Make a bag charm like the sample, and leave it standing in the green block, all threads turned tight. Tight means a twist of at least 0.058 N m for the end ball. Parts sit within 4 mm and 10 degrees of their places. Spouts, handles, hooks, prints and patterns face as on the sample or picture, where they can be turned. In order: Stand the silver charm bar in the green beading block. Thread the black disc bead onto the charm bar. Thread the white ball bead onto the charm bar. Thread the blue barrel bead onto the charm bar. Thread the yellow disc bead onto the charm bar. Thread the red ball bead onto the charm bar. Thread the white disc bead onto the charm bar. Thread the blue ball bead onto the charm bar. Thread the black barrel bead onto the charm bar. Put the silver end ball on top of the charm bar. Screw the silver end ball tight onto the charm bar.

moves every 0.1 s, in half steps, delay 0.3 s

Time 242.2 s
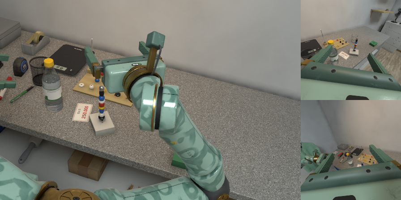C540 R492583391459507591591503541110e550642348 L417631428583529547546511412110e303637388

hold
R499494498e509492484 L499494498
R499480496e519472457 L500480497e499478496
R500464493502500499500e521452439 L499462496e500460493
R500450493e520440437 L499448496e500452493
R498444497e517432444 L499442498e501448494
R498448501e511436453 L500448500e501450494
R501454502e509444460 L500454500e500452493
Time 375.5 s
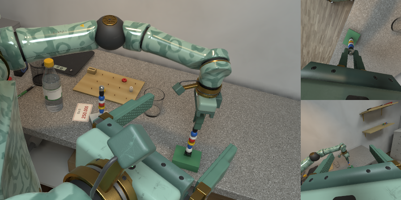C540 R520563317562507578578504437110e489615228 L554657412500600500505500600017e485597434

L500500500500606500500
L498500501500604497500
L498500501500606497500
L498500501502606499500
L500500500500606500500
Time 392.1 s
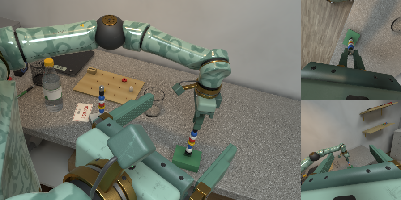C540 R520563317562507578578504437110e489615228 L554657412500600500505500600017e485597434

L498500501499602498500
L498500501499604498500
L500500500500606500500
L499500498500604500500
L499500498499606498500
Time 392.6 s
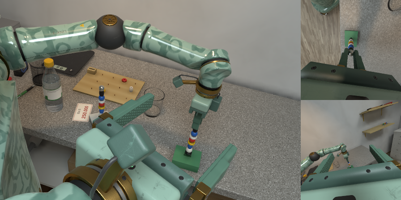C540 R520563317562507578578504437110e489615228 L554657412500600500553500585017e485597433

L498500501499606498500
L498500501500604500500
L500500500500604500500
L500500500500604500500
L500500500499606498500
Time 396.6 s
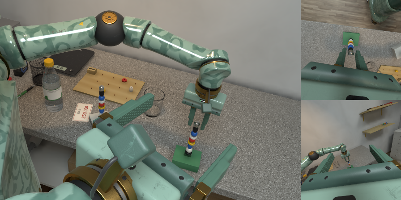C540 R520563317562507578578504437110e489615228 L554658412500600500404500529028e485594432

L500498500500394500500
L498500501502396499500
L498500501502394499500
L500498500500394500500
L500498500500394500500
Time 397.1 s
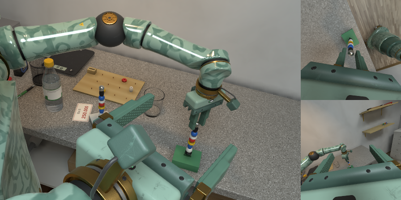C540 R520563317562507578578504437110e489615228 L554657412500600500422500437028e485594432

L499500498501394502500
L498500501501396502500
L498500501500396500500
L497500500500396500500
L499498498500396500500
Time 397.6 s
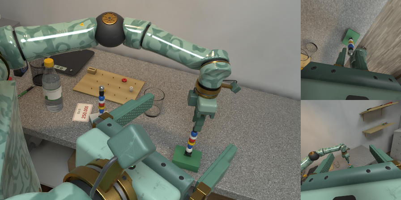C540 R520563317562507578578504437110e489615228 L554658412500600500509500400028e485595432

L500498500501394502500
L500500500501394502500
L499500498500396500500
L498498501502396499500
L498498501501394502500
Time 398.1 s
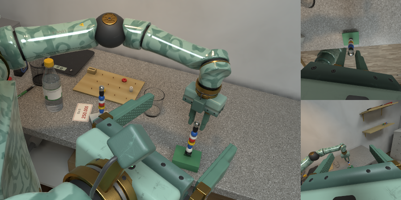C540 R520563317562507578578504437110e489615228 L554657412500600500588500452028e485595433

L500498500501394502500
L499500498500396500500
L497500500500394500500
L498498501500394500500
L498498501501396502500
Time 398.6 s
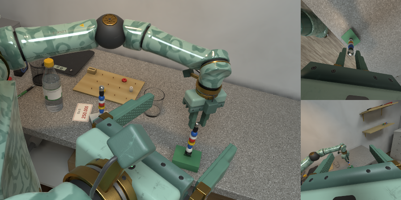C540 R520563317562507578578504437110e489615228 L555657412500600500589500545028e485596433

L500500500501396502500
L500500500500418500500
L500500500500462500500
L498498501500490500500
hold
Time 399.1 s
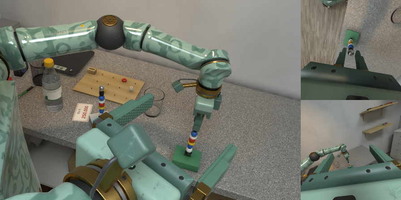C540 R520563317562507578578504437110e489615228 L555658412500600500514500599028e485597433

hold
L499500498
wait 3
L498498501500500500494
hold
L500498500500500500494
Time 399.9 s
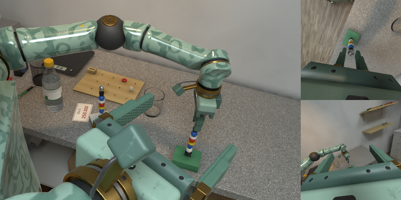C540 R520563317562507578578504437110e489615228 L554658412500600500504500600028e485597433

L500500500
L500500500500500500494
hold
L497500500500524500494
L497500500500566500500
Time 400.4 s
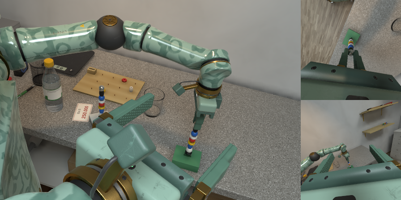C540 R520563317562507578578504437110e489615228 L555657412500600500504500600017e485597433

L498500501499594498500
L500500500499602498500
L500500500500604500500
L500500500500604500500
L500500500500606500500
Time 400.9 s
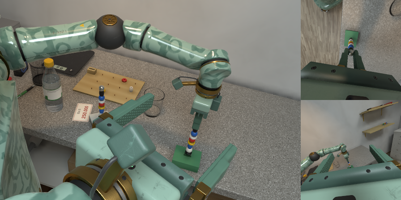C540 R520563317562507578578504437110e489615228 L554657412500600500544500590017e485597433

L500500500499604498500
L500500500499604498500
L498500501500606500500
L500500500500606500500
L500500500499604498500
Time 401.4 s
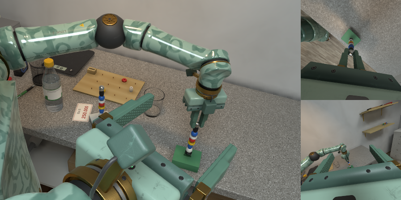C540 R520563317562507578578504437110e489615228 L554657412500600500599500514017e485596433

L500500500499604498500
L498500501499606498500
L500500500499604498500
L500500500500604500500
L499500498500604500500
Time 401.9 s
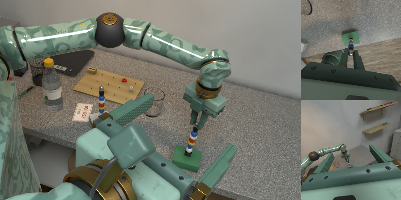C540 R520563317562507578578504437110e489615228 L554657412500600500567500426017e485595433

L498500501499606498500
L498500501499604498500
L500500500500604500500
L500500500500606500500
L500500500500606500500
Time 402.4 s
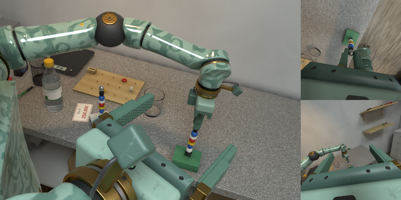C540 R520563317562507578578504437110e489615228 L554657412500600501475501403017e485594433

L500500500497606500500
L500500500497606500500
L498500501500606500500
L498500501500606500500
L500500500500606500500
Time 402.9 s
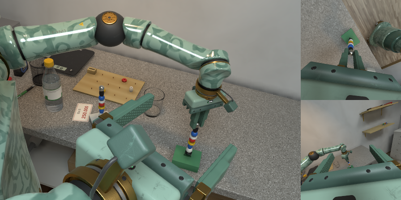C540 R520563317562507578578504437110e489615228 L554657412500600500406500466017e485594432

L500500500499606498500
L499500498499606498504
L497500500500604500500
L498500501500582500500
L500500500500540500500
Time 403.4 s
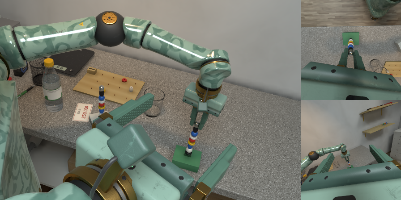C540 R520563317562507578578504437110e489615228 L555658412500600500420500559018e485594432

hold
hold
hold
hold
L500500500500500500490
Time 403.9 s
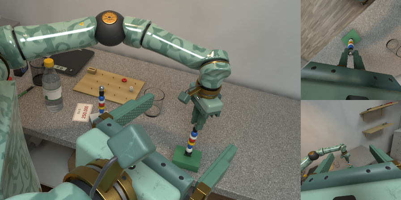C540 R520563317562507578578504437110e489615228 L554658412500600500464500593017e485593432

L500500500500500500523
hold
hold
hold
L498494501500500500530
L498482501
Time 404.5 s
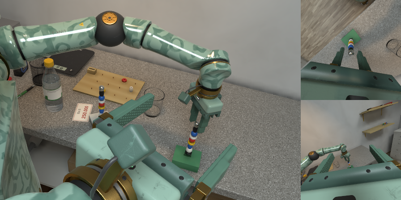C540 R520563317562507578578504437110e489615228 L555658412500600500463500593040e485594432

L497468500
L484456499
L470448499
L448446500
L436452499
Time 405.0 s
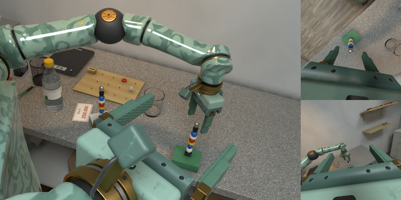C540 R520563317562507578578504437110e489615228 L554653412500600500464500593070e485592432

L441462500
L457474498
L479486498
hold
hold
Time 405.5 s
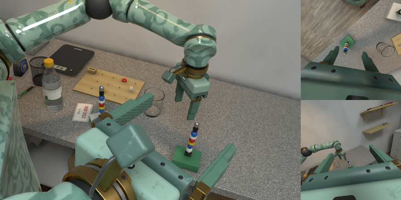C540 R520563317562506578578504437110e489615228 L541641412501600500463500593070e476580443

hold
hold
L497498500
hold
hold
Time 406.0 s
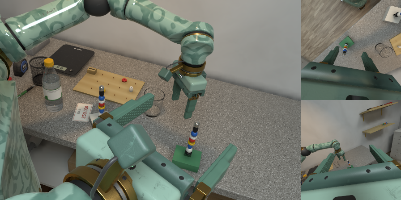C540 R520563317562507578578504437110e489615228 L540640412500600500463500593070e475579444

hold
hold
hold
hold
hold
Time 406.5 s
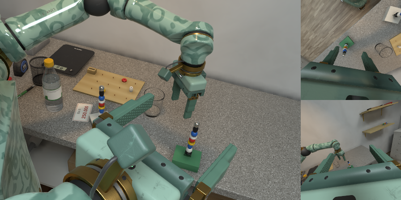C540 R520563317562507578578504437110e489615228 L539640412500600500463500593070e475579445

done
